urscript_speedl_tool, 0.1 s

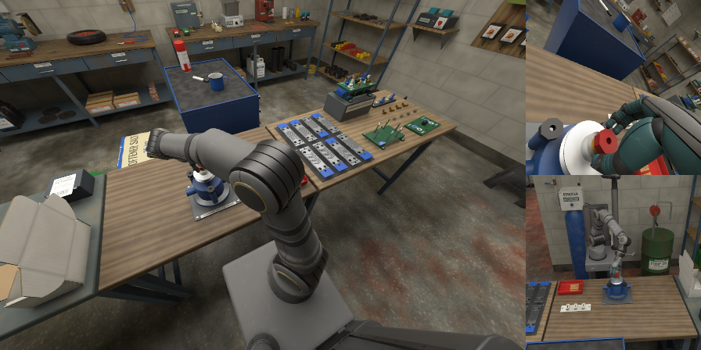R -224 475 431, 0 100 -1, 29 1 96, 38, tips 12 14 104, 20 65 105, 5 65 106. Base. Camera 659, 0 78 63, 100 0 0

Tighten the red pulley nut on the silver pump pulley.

speedl(in_tool([0.000, 0.000, 0.000, -0.02, 0.02, -1.73]), a=5)
rq_move(134)
set_thumb([0.000, 0.000, 0.000])
set_index([0.000, 0.000, 0.000])
set_middle([0.000, 0.000, 0.000])
set_base([0.000, 0.000, 0.00])
